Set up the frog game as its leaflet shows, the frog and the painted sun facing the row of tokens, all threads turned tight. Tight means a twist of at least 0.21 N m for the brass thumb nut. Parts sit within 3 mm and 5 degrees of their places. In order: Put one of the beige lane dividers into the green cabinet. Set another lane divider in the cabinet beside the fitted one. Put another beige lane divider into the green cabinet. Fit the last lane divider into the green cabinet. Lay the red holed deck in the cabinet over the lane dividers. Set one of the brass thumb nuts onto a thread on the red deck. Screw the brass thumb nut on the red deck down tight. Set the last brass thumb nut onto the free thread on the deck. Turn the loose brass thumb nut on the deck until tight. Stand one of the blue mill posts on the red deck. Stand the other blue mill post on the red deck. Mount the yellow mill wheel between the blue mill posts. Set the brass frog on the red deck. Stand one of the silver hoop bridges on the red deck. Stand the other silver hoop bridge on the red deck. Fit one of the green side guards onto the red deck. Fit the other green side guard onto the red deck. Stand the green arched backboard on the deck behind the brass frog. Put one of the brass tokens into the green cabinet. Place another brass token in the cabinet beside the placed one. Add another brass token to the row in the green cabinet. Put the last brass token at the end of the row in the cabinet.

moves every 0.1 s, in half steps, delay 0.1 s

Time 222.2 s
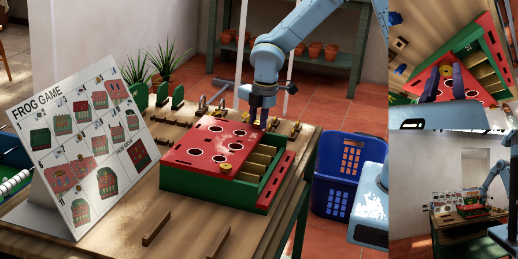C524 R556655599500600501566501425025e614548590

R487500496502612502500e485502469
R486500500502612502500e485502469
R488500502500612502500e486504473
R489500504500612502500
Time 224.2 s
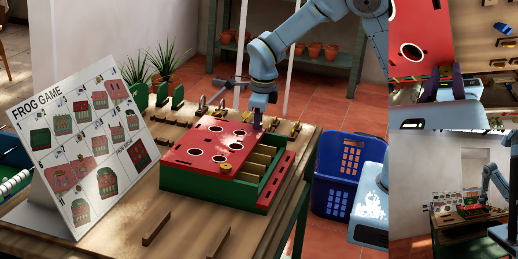C524 R555656604500600501530500595025e601554560

hold
R498500500500500502511
hold
hold
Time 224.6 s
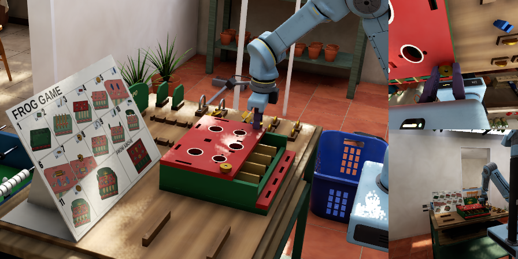C524 R555656605499600501532500595027e601554559

hold
R500500500500494500500
R501500504500488500500
R497500506500462500500
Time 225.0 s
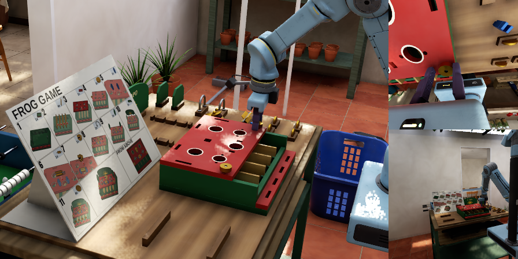C524 R555656605499600501532500595036e602554560

R489502504500420498500
R486500502500390498500
R484500497500380500500
R485500493500382500500
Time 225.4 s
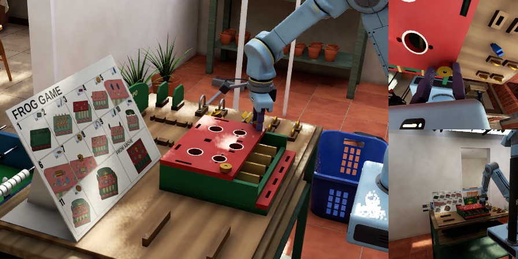C524 R554656605499600501490499600036e603553566

R486500490500380498500
R490500486502382498500
R492500485500382500500
R497500483500382500500
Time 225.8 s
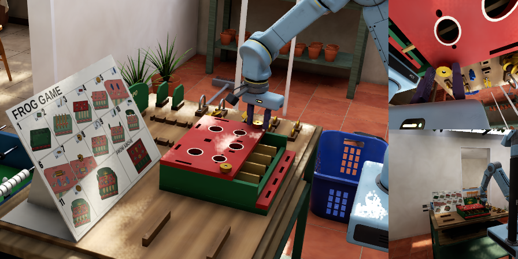C524 R551656603499600501411499545036e605551573

R501500484500384498500
R505500483500382498500
R507500485500382500500
R510500487500384500500
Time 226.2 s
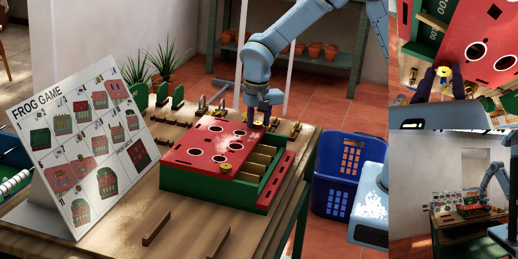C524 R550656600499600501405500469036e607550579

R514500490500384498500
R515500492500384498500
R517500497500386500500
R516500501500390500500
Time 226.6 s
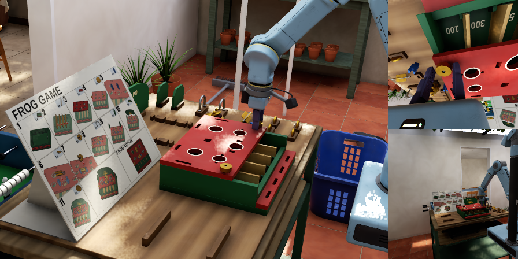C524 R553656597499600501475501403036e611548584

R516500503500390500500
R513500506500392500500
R513500508500392500500
R511500510500394500500
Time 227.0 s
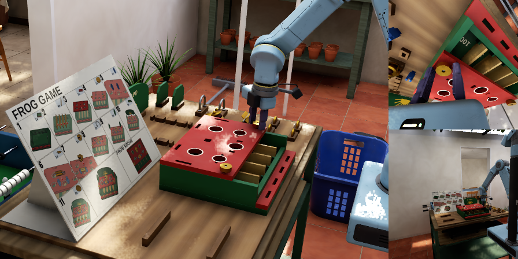C524 R556656598499600501546501411036e614547589

R508500513500394500500
R506500515500392500500
R503500517500394500500
R499500516500394500500
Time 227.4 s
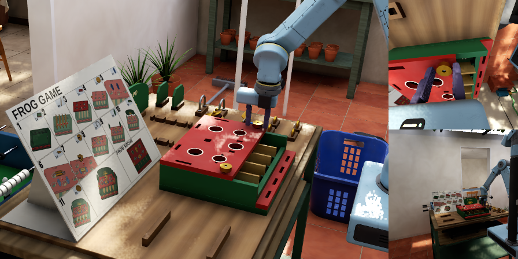C524 R558656601499600501598501481036e617547595

R496500512500414500500
R493500505500446500464
R494500499500476500500
hold
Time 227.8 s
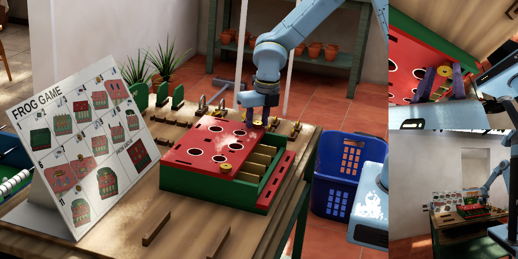C524 R558656603499600501591501542034e617548600

hold
hold
R500500498500528500500
R501502492500572500500
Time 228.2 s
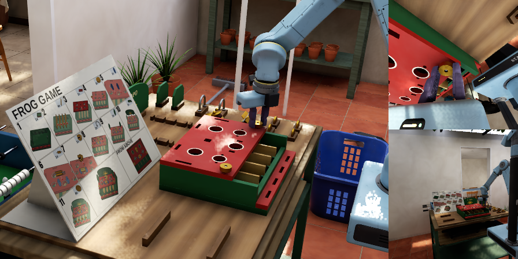C524 R557655603499600501589501545025e617548600

R500502490500598500500
R498502488500606500500
R496502487500608500500
R494502489500608500500
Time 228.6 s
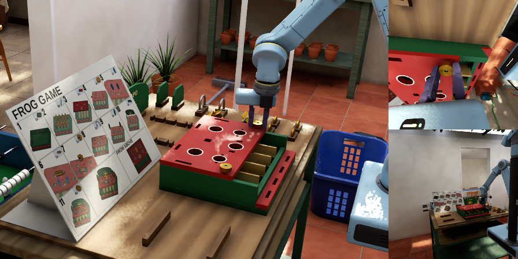C524 R557656601499600501598501482025e616548595

R493502491500606500500
R491502492500610502500
R489502492500608502500
R488502496500610502500
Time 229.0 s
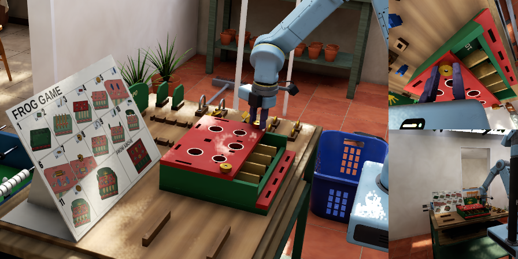C524 R556656599499600501555501417025e614547590

R488500498500612502500
R488500500500612502500
R488500502500612500500e483504469
R489500504500612500500
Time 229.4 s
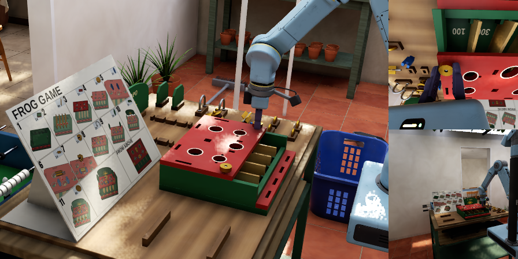C524 R553656599499600501475501403025e611548585

R491500507500614502500
R492500509500612502500
R494500509500612502500
R496500510500614502500
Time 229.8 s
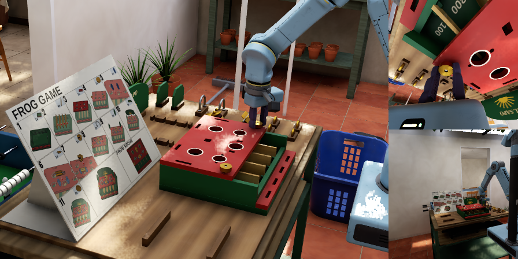C524 R552656600499600501416500445025e608549579

R498500510500612502500
R502500511500610502500
R504500511500612502500
R507500509500612502500
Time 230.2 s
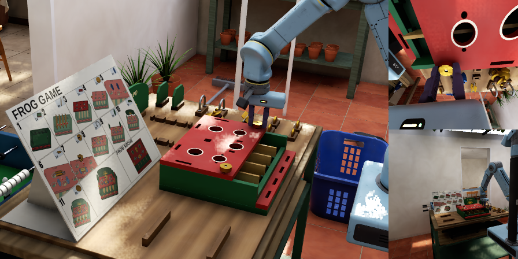C524 R552656603500600501407500537025e605551574

R507500507501612504500
R509500506502612502500
R510500502502612502500
R510500500502614502500
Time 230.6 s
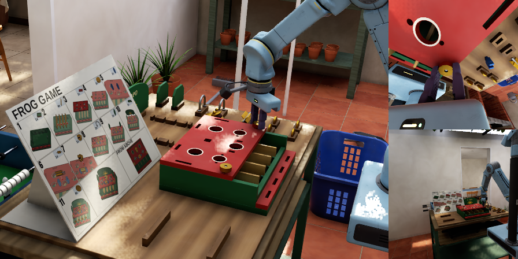C524 R553656604500600501465499594025e603552567

R508500499502598502500
R504500499502556502500
hold
hold
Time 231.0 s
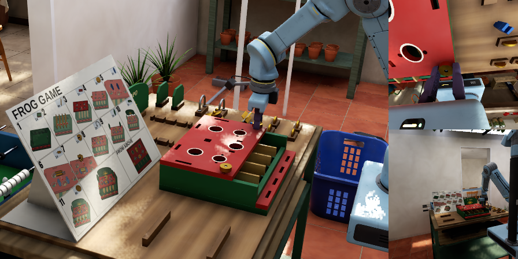C524 R556656604499600501531499595025e601554560

R498500500500498500511
hold
hold
hold
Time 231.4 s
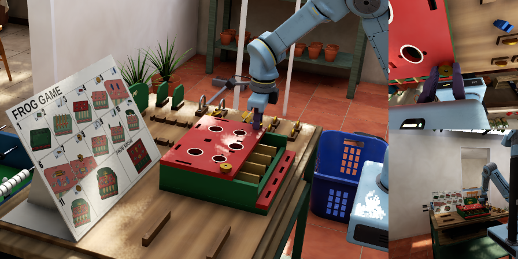C524 R555656605500600501532500595032e601554559

hold
R500500502500494500500
R499500504500486500500
R497500506500456500500
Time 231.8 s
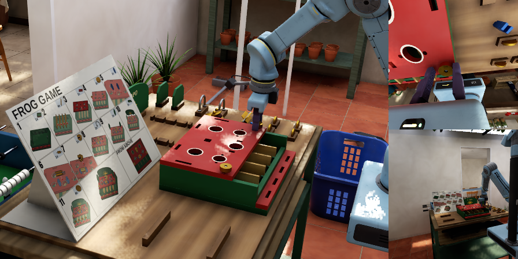C524 R555656605499600501530499595036e601554560

R491502505500416500500
R486500502500394500500
R484500497500392500500
R485500493500390498500
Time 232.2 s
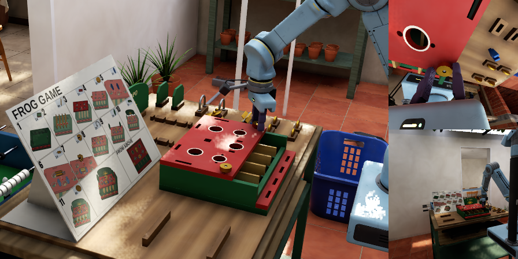C524 R553656605499600501468499595036e603553566

R487500492500390498500
R490500488500390500500
R492500487500388500500
R496500485500390500500
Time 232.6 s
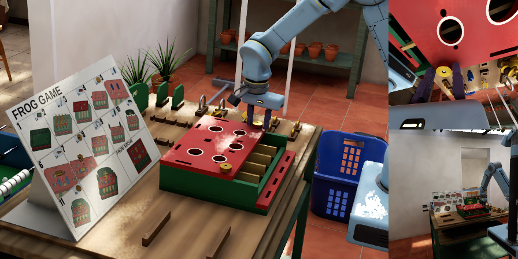C524 R551656603499600501408499540036e604551573

R499500484500392498500
R503500484502392498500
R505500485500392500500
R508500487500392500500
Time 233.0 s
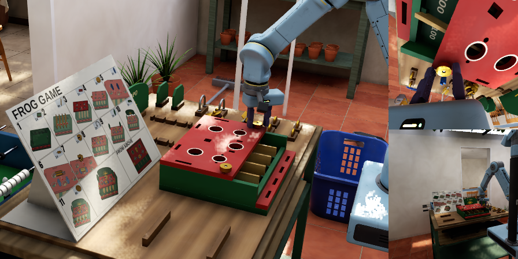C524 R550656600499600501408500460036e607550578

R510500487500390500500
R512500490500392498500
R515500494500390498500
R516500499500390500500
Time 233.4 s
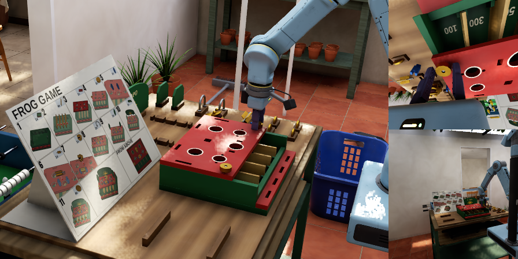C524 R553656597499600501467501406036e610548583

R516500499500390500500
R516500503500392500500
R515500507500390500500
R513500510500390500500
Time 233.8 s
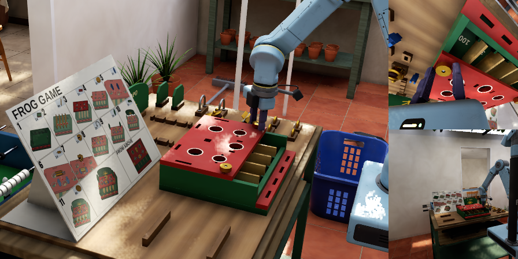C524 R556656598499600501548501412036e613547588

R510500512500394500500
R504500511500416500500
R499500508500448500464
R495500503500476500500
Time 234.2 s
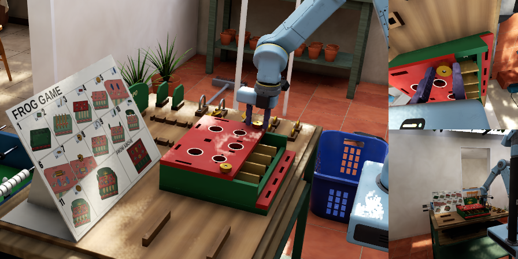C524 R558656600499600500593501463036e616547593

hold
hold
hold
R498500498500528500500
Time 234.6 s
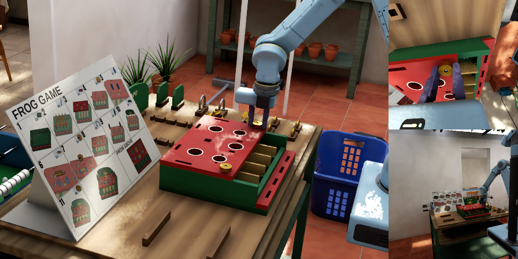C524 R557656600499600501595501469025e616547594

R497500493500572500500
R493500491500602500500
R491500492500610500500
R491500494500612500500
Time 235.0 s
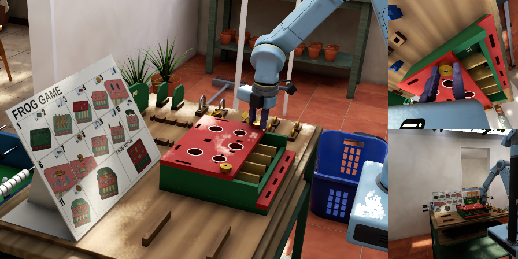C524 R556656599499600501564501423025e614547591

R488500496500612500500
R488500498500614502500
R488500500500614502500
R489500502500610500500
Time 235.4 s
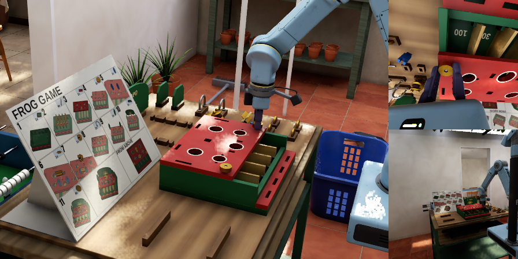C524 R554656598499600501485501401025e612548586

R491500505500612500500
R491500507500618502500
R492500509500618502500
R494500509500618502500
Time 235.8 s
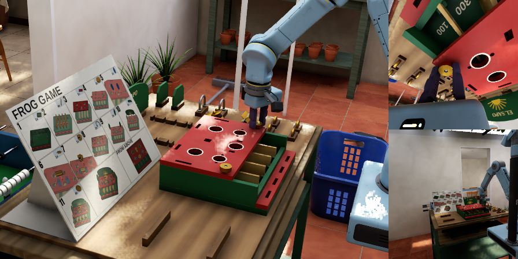C524 R552656600499600501415500447025e609549581

R498500510500616502500e487506467
R500500510500618502500
R502500511500618502500
R505500509500618502500
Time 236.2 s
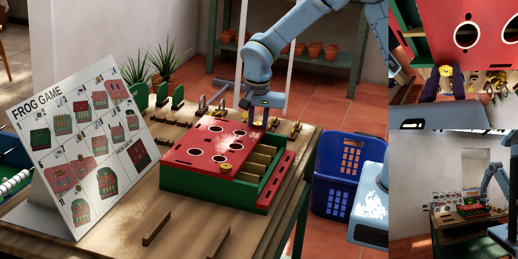C524 R551656602500600501402499521025e606550575

R507500507500618502500
R509500506500620502500
R515500505500622502500
R516500501500608502500
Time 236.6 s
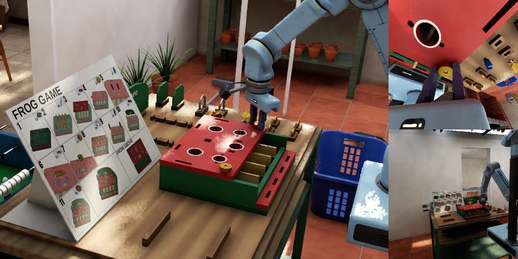C524 R553656605499600501463499593027e603552568

R508500499500566500500
R502500498500522500500
hold
hold
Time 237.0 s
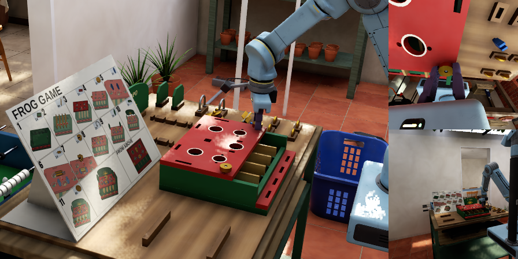C524 R554656605499600501502499600026e602553563

R502500498500502500510
R502500498500502500509
hold
hold
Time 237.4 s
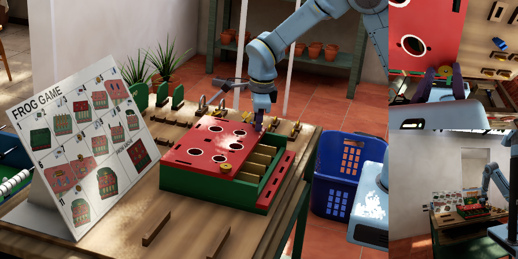C524 R554656605499600501503499600035e602553563

hold
hold
R500486500
R502470502498496500500
R501458508500482500500
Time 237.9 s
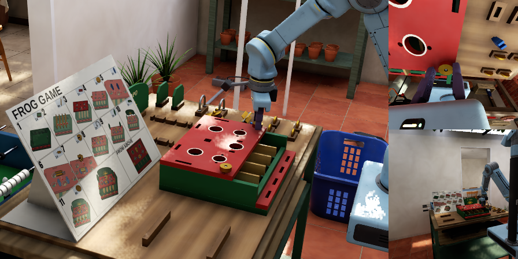C524 R554654605499600501503499600035e603553563

R500458514500466498497
R501476520500452498500
R500494524500442500500
R500506526500438500500
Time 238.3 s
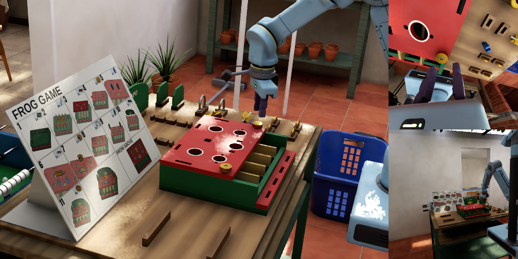C524 R555647608499600501475499597032e608550567

R500510526500436498500
R499512528500436498500
R500514526500436500500
R500516526500436500500
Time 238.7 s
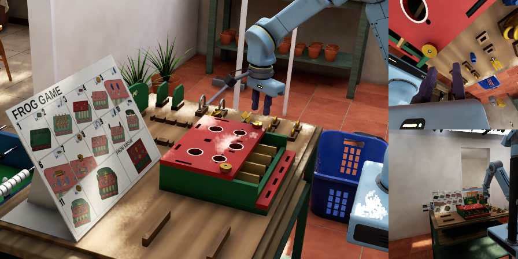C524 R554649614499600501433499574032e607550574

R500516526500438498500
R500516526500436498500
R500516526500436500500
R500516526500436500500
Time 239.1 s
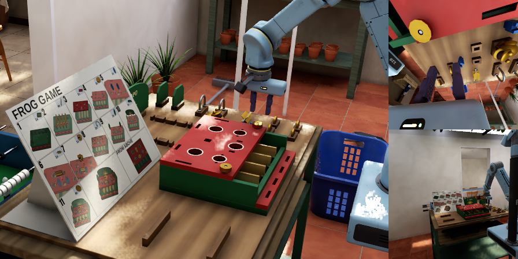C524 R554653620500600501406499535032e605551580

R500516526500438500500
R500518526500436500500
R500518526500436500500
R500522526500438498500
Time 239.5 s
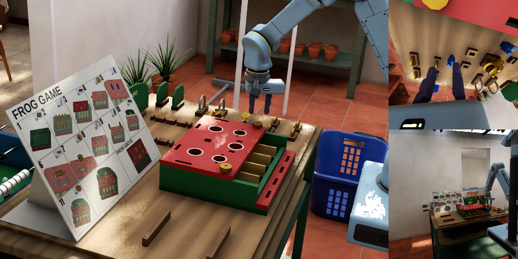C524 R554656625499600501400499493032e604552588

R500526526500440498500
R501530520500452500500
R502528514500468500500
R501518506500484500500
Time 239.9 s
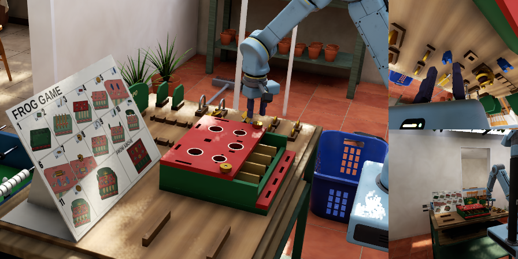C524 R554662631500600501414500450032e602555595

hold
hold
hold
hold
R502512500
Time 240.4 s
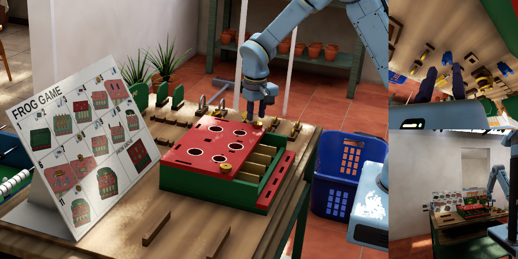C524 R554664631500600501416500446032e601556597

R504526501
R502530500
R502528500
R502524500
